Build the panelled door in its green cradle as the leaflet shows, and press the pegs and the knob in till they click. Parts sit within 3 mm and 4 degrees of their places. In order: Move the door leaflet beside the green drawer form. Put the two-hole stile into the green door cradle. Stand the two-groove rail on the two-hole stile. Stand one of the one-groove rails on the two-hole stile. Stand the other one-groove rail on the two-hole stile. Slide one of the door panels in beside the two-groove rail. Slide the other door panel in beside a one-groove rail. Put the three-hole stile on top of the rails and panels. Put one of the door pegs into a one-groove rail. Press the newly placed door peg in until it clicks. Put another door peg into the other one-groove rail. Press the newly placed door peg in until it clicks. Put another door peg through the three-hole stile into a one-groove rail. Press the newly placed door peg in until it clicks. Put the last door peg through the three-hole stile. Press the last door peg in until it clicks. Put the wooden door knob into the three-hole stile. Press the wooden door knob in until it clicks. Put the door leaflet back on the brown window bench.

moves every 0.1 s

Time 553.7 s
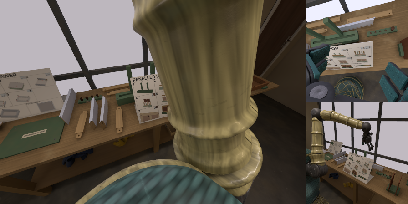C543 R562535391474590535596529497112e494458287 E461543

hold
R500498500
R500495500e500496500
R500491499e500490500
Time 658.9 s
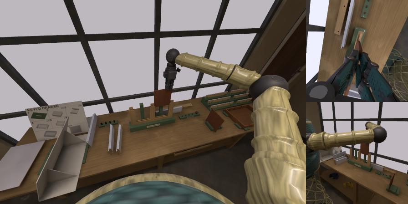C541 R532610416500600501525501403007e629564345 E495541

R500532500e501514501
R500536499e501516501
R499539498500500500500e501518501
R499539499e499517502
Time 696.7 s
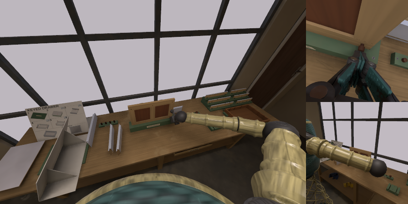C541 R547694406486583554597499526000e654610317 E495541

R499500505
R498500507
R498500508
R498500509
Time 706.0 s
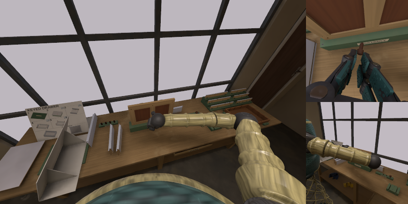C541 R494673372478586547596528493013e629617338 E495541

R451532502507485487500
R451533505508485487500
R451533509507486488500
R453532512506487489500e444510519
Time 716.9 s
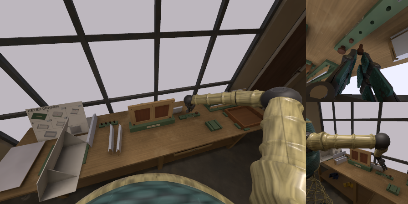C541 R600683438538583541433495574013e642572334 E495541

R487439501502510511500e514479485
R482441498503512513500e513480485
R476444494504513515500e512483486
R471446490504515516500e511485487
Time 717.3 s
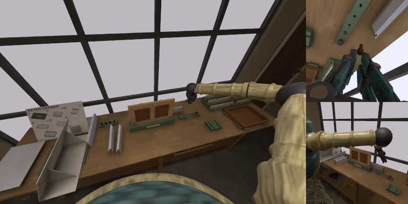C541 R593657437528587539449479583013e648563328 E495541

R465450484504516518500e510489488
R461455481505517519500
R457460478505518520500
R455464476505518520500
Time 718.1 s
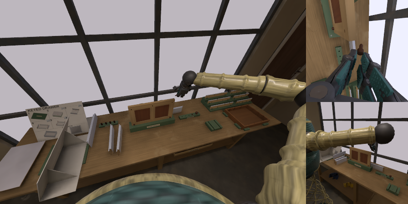C541 R556626417498588547517454587013e654558321 E495541

R446488470505518521500e495503506
R445492470505517521500e493506509
R445495470506517520500e489508514
R445499470506518520500e484510519
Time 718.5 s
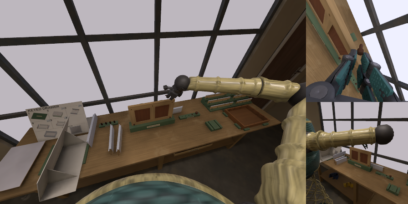C541 R532621404486582556553458574013e650560326 E495541

R444502471505517519500e479512524
R444505472505516519500e473516528
R445508474505516518500e467522532
R445511475505516518500
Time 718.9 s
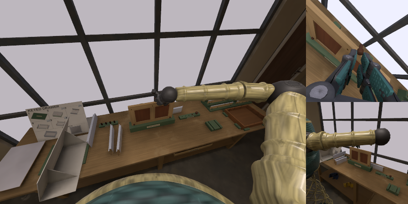C541 R509623392480572566579472554013e638567338 E495541

R445515476505516518500
R445519478505515517500
R446523482504514515500
R447527485504513514500e440544529
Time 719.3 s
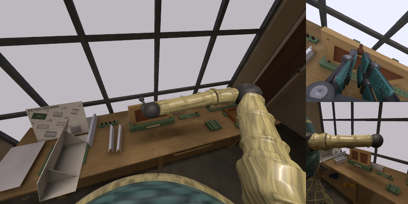C541 R485631382479562576594491533013e615581353 E495541

R449532490503509510500e441545522
R453536495502505506500
R462533500
R473528502
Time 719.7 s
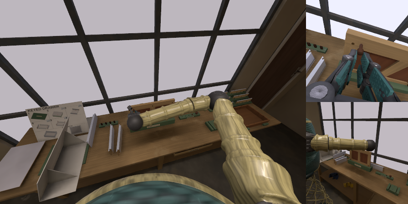C541 R465646380480558579597500524013e593597360 E495541

R486516502
hold
hold
hold
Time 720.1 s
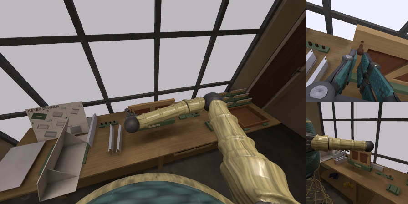C541 R461650380480558579597500525013e589599361 E495541

hold
hold
R499500502
R499500504500501500500
R499500506
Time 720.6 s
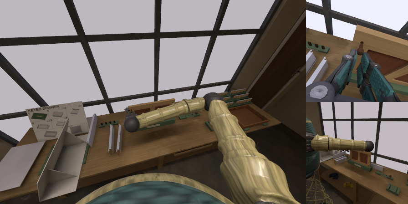C541 R461650381480558579597500524013e588599361 E495541

R498500507
R498500507
R498500507
R498500507
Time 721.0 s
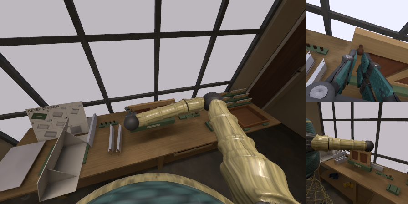C541 R461650384481558579597500524013e588599361 E495541

R498500507
hold
hold
hold
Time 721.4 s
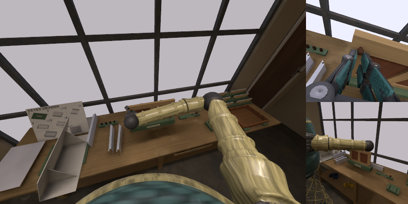C541 R460650386480558579597500524013e588599362 E495541

R500500501500500500510
R500500501500500500508
hold
hold
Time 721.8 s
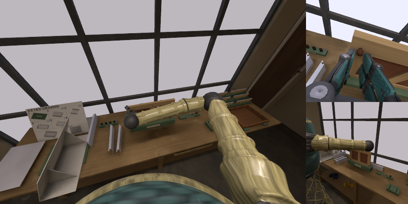C541 R460650386480558579597500524021e588599361 E495541

R500500496
R502501490500499500500
R503502489501499500479
hold
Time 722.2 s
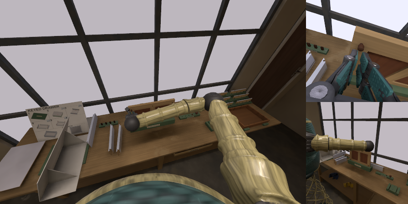C541 R461650383480557580597500525000e589599361 E495541

hold
R499500500
R499500501
R499500502
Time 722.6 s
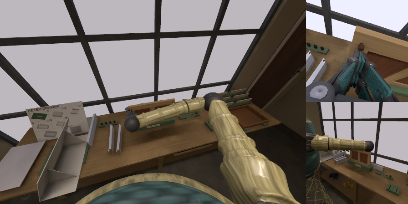C541 R461651383480557580597500525000e589599361 E495541

R499499503
R498499505
R498499505
R499500506
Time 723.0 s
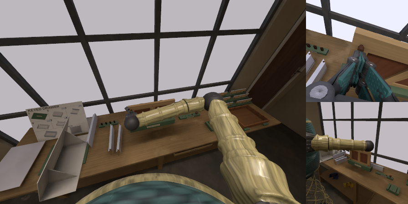C541 R460650384480557580597500525000e588599362 E495541

R498500508
R498500509
R498500510
R498501508
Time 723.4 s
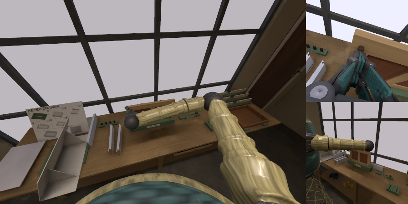C541 R460650386480557580597500525000e588599362 E495541

R498500508
hold
R499500506
R500501502
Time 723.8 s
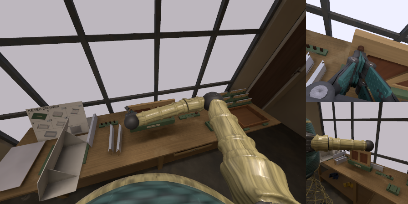C541 R460650386480557580597500525000e588599362 E495541

R501501497
R502501493
R502500492
hold
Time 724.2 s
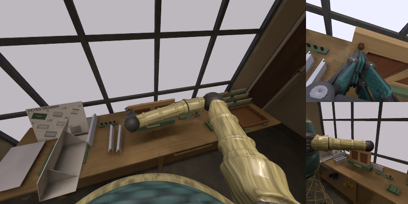C541 R461650383480557580597500525000e589599361 E495541

hold
hold
R501494488
R506486479
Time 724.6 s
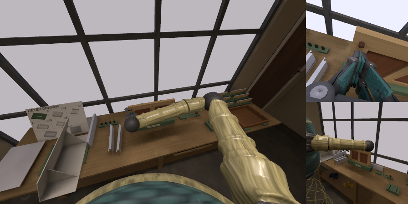C541 R461649379480557580597500525000e589599361 E495541

R522477489
R539473506499499499510
R552475516498498497508e558476482
R556481518496496494510e562475477
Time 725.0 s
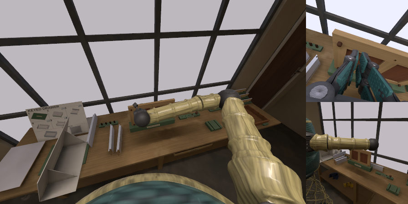C541 R479639382480559578596497527007e605591357 E495541

R556485518494493490500
R556487518492491487503
R557490518491490485500
R557493518491490484504e545471469
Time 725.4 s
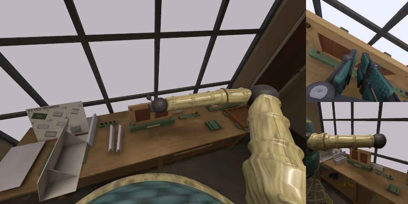C541 R504634390483571568590482541015e630576345 E495541

R558494518491489484500e540476468
R557496518490489484503e534477470
R557497519490489484500e530481472
R556498519490489483503e523486477
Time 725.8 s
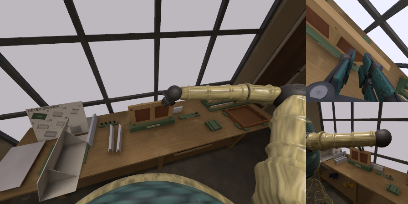C541 R529632398491583555575470558022e646567331 E495541

R557501519490489482500
R557504519489488482503
R557505520489488482500
R557507520489488481504e505494493
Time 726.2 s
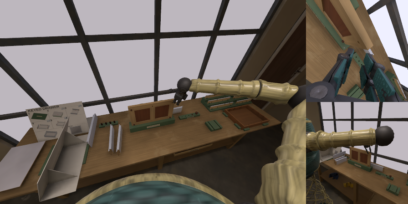C541 R554634407505591540555463575029e653562324 E495541

R555511521489487480500e501497498
R555514522489487480503e499498501
R553518521489487480500e495497505
R551522521489487479504e491500510
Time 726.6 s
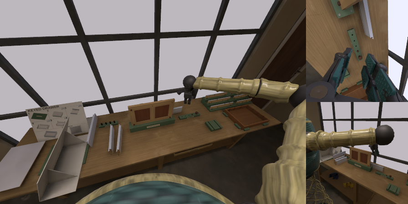C541 R578641416525593528528466590036e653561323 E495541

R548528522489486478500
R545533523489486478500
R540540522489487479500
R533544521489487480500
